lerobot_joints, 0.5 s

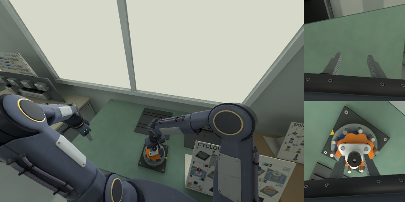R joints -34 50 15 104 -35 48 35, 344 82 112, 0 1 -100, -61 79 1, 42. L joints 23 7 -27 108 -12 51 -58, 278 500 181, 0 0 -100, 26 97 0, 60. Torso joints 589. Base. Camera 54 23 762, 73 19 -65, 25 -97 0
{"right_j1.pos": -33.5, "right_j2.pos": 49.7, "right_j3.pos": 14.6, "right_j4.pos": 104.0, "right_j5.pos": -34.9, "right_j6.pos": 47.6, "right_j7.pos": 35.4, "right_grip.pos": 38, "left_j1.pos": 23.1, "left_j2.pos": 7.0, "left_j3.pos": -27.1, "left_j4.pos": 107.5, "left_j5.pos": -12.5, "left_j6.pos": 51.3, "left_j7.pos": -58.0, "left_grip.pos": 54, "t1.pos": 589.5, "forward.pos": 0.0, "left.pos": 0.0, "turn_left.pos": 0.0}

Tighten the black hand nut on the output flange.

{"right_j1.pos": -23.6, "right_j2.pos": 52.7, "right_j3.pos": 28.1, "right_j4.pos": 104.2, "right_j5.pos": -46.9, "right_j6.pos": 53.3, "right_j7.pos": -18.3, "right_grip.pos": 38, "left_j1.pos": 23.2, "left_j2.pos": 7.1, "left_j3.pos": -27.1, "left_j4.pos": 107.5, "left_j5.pos": -12.5, "left_j6.pos": 51.2, "left_j7.pos": -58.0, "left_grip.pos": 54, "t1.pos": 590.0, "forward.pos": 0.1, "left.pos": 0.1, "turn_left.pos": 0.0}
